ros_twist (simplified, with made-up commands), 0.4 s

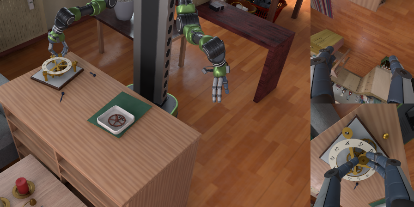R 490 -295 912, -1 2 -100, -80 61 1, 16, tips 0 -16 145, 12 17 146, -12 18 146. L 531 685 1057, 33 34 -88, -94 6 -33, 126, tips 0 75 145, 12 -74 147, -12 -74 147. Base. Camera 1762 930 2073, -67 -32 -67, -46 89 4

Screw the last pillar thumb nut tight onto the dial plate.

right_twist: {linear: {x: -0.014, y: -0.128, z: -0.014}, angular: {x: -0.02, y: 0.01, z: 0.22}}
right_gripper: {position: 0.001}
right_thumb: {thumb_x: 0.000, thumb_y: 0.000, thumb_z: 0.000}
right_index: {index_x: 0.000, index_y: 0.000, index_z: 0.000}
right_middle: {middle_x: 0.000, middle_y: 0.000, middle_z: 0.000}
left_twist: {linear: {x: 0.000, y: -0.001, z: 0.001}, angular: {x: 0.00, y: 0.00, z: 0.00}}
left_gripper: {position: 0.126}
left_thumb: {thumb_x: 0.000, thumb_y: 0.000, thumb_z: 0.000}
left_index: {index_x: 0.000, index_y: 0.000, index_z: 0.000}
left_middle: {middle_x: 0.000, middle_y: 0.000, middle_z: 0.000}
cmd_vel: {linear: {x: 0.000, y: 0.000}, angular: {z: 0.000}}
